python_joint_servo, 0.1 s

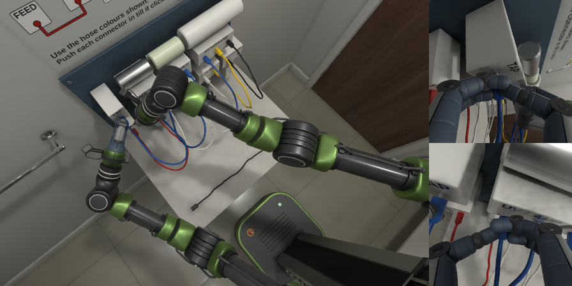R joints -31 80 34 19 -82 90, 793 200 321, 59 -6 -81, 30 -91 28, 0, tips 0 -8 128, 12 -3 126, -12 14 131. L joints 23 44 66 116 -77 77, 798 279 323, 71 -70 -12, -22 -38 90, 0, tips 0 8 128, 12 2 126, -12 -15 131. Torso joints 557. Base. Camera 417 254 991, 20 -20 -96, -65 -76 2
right.servo_j([-0.549, 1.392, 0.590, 0.337, -1.428, 1.569])
right.gripper.move(0.000)
right.move_thumb(0.000, -0.008, 0.128)
right.move_index(0.012, -0.003, 0.126)
right.move_middle(-0.012, 0.014, 0.131)
left.servo_j([0.395, 0.767, 1.156, 2.027, -1.338, 1.341])
left.gripper.move(0.000)
left.move_thumb(0.000, 0.008, 0.128)
left.move_index(0.012, 0.002, 0.126)
left.move_middle(-0.012, -0.015, 0.131)
torso.move(0.557)
base.move(0.000, 0.000, 0.000)

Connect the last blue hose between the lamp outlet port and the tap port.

right.servo_j([-0.539, 1.428, 0.501, 0.348, -1.367, 1.526])
right.move_thumb(0.000, 0.005, 0.121)
right.move_index(0.012, -0.008, 0.122)
right.move_middle(-0.012, -0.008, 0.115)
left.servo_j([0.385, 0.768, 1.145, 2.019, -1.301, 1.305])
left.move_thumb(0.000, -0.005, 0.121)
left.move_index(0.012, 0.006, 0.123)
left.move_middle(-0.012, 0.006, 0.116)
